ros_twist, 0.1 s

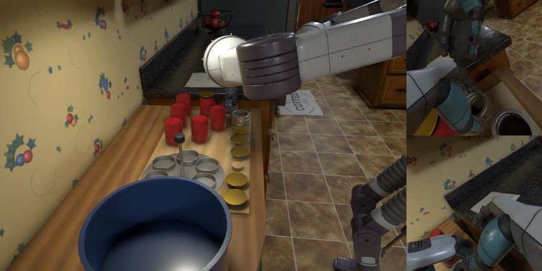R 649 -59 152, 53 62 -58, 76 -65 0, 76, tips 22 9 153, 30 106 155, 6 106 154. L 667 30 59, 0 0 -100, -22 98 0, 60, tips 22 -17 153, 34 -97 154, 9 -97 154. Base. Camera 312 1083 551, 36 -79 -50, -92 -40 -4

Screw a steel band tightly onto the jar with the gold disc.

right_twist: {linear: {x: 0.000, y: 0.000, z: 0.000}, angular: {x: 0.00, y: 0.00, z: 0.00}}
right_gripper: {position: 0.077}
right_thumb: {thumb_x: 0.000, thumb_y: 0.000, thumb_z: 0.000}
right_index: {index_x: 0.000, index_y: 0.000, index_z: 0.000}
right_middle: {middle_x: 0.000, middle_y: 0.000, middle_z: 0.000}
left_twist: {linear: {x: 0.000, y: 0.000, z: 0.121}, angular: {x: 0.00, y: 0.00, z: 0.08}}
left_gripper: {position: 0.045}
left_thumb: {thumb_x: 0.000, thumb_y: 0.000, thumb_z: 0.000}
left_index: {index_x: 0.000, index_y: 0.000, index_z: 0.000}
left_middle: {middle_x: 0.000, middle_y: 0.000, middle_z: 0.000}
cmd_vel: {linear: {x: 0.000, y: 0.000}, angular: {z: 0.00}}
